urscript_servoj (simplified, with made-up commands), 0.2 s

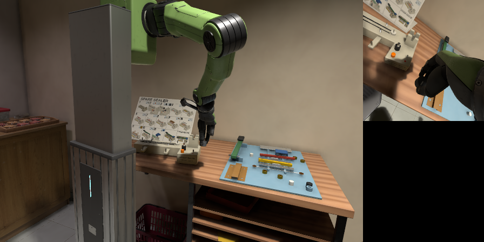R joints -64 59 132 -34 48, 183 -283 967, -10 -2 -99, 97 22 -10, 24, tips 15 27 124, 24 66 125, 6 65 125, -10 43 56. Torso joints 900. Base. Camera -630 -719 1235, 81 55 -20, 57 -82 4
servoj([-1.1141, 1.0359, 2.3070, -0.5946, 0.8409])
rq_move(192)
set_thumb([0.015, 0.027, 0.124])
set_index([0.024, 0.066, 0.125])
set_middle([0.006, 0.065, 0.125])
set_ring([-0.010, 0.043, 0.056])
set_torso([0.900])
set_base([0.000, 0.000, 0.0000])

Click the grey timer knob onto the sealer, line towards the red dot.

servoj([-1.1137, 1.0358, 2.3084, -0.5970, 0.8411])
rq_move(232)
set_thumb([0.016, 0.034, 0.123])
set_index([0.024, 0.061, 0.124])
set_middle([0.006, 0.061, 0.123])
set_base([-0.004, 0.000, 0.0813])
